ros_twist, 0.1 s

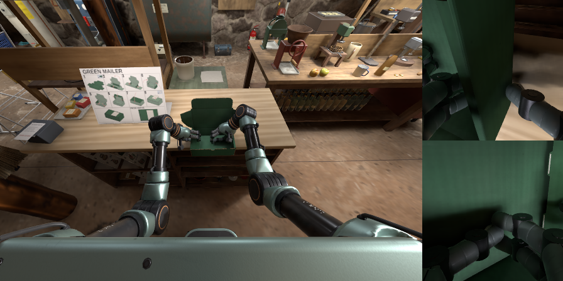R 582 -19 873, 0 56 -83, -3 82 56, 0, tips 0 1 141, 12 7 146, -12 7 145. L 577 94 893, 35 -41 -85, 9 91 -40, 31, tips 0 21 144, 12 -25 146, -12 -29 146. Base. Head 0 53. Camera 121 -1 1485, 60 0 -80, 0 -100 0

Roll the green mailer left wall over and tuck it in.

right_twist: {linear: {x: 0.000, y: 0.000, z: 0.000}, angular: {x: 0.00, y: 0.00, z: 0.00}}
right_gripper: {position: 0.000}
right_thumb: {thumb_x: 0.000, thumb_y: 0.000, thumb_z: 0.000}
right_index: {index_x: 0.000, index_y: 0.000, index_z: 0.000}
right_middle: {middle_x: 0.000, middle_y: 0.000, middle_z: 0.000}
left_twist: {linear: {x: 0.024, y: 0.003, z: -0.008}, angular: {x: 0.29, y: -0.44, z: -0.54}}
left_gripper: {position: 0.011}
left_thumb: {thumb_x: 0.000, thumb_y: -0.011, thumb_z: 0.000}
left_index: {index_x: 0.000, index_y: 0.022, index_z: 0.002}
left_middle: {middle_x: 0.000, middle_y: 0.017, middle_z: 0.000}
cmd_vel: {linear: {x: 0.000, y: 0.000}, angular: {z: 0.00}}
head: {pan: 0.00, tilt: 0.00}
